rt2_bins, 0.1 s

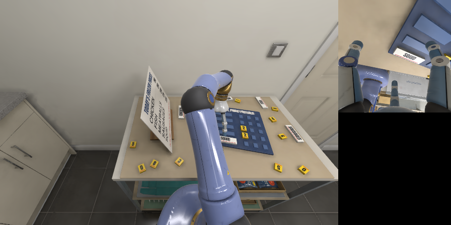R 500 -94 101, -36 2 -93, -25 -96 8, 142, tips 0 -82 147, 70 41 147, -69 40 148. Base. Camera 21 152 682, 70 1 -71, 1 -100 0

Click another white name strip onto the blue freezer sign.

0 145 140 127 131 120 161 0 128 128 128 128 128 128 128 128 128 128 128 128
